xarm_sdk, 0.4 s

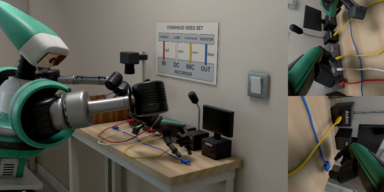R 568 -211 895, 3 -73 -68, 100 4 0, 19, tips 15 23 124, 15 71 126, 7 43 74, -10 40 66, -21 39 60. L 587 69 944, 44 23 -87, -45 89 1, 19, tips 15 -22 125, 15 -70 125, 7 -43 74, -10 -40 66, -22 -39 60. Base. Camera -298 -1301 1351, 53 83 -18, 84 -54 0
right.set_servo_cartesian([567.8, -210.8, 895.0, 179.8, 46.8, 92.4])
right.set_gripper_position(170)
right.move_thumb(15.2, 23.1, 124.4)
right.move_index(15.1, 71.1, 125.8)
right.move_middle(6.6, 43.4, 74.3)
right.move_ring(-10.1, 40.2, 66.5)
right.move_little(-21.4, 39.0, 59.6)
left.set_servo_cartesian([587.2, 69.1, 943.8, 179.3, 30.0, -153.5])
left.set_gripper_position(172)
left.move_thumb(14.7, -22.4, 124.5)
left.move_index(15.0, -70.2, 125.3)
left.move_middle(6.7, -43.4, 73.7)
left.move_ring(-9.9, -40.1, 65.8)
left.move_little(-21.6, -39.0, 60.0)
base.move(0.0, 0.0, 0.0)

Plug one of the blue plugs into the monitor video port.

right.set_servo_cartesian([565.7, -213.5, 890.7, 179.0, 47.8, 87.8])
right.set_gripper_position(171)
right.move_thumb(15.3, 22.7, 124.5)
right.move_index(15.6, 71.2, 125.5)
right.move_middle(6.6, 43.4, 74.4)
right.move_little(-20.7, 39.1, 59.1)
left.set_servo_cartesian([586.9, 69.2, 943.9, 179.3, 30.0, -153.5])
left.move_thumb(14.6, -22.3, 124.5)
left.move_index(14.8, -70.5, 125.4)
left.move_middle(6.6, -43.7, 73.5)
left.move_ring(-9.9, -40.1, 65.6)
left.move_little(-21.4, -39.0, 60.1)
base.move(-0.1, 0.0, 0.0)
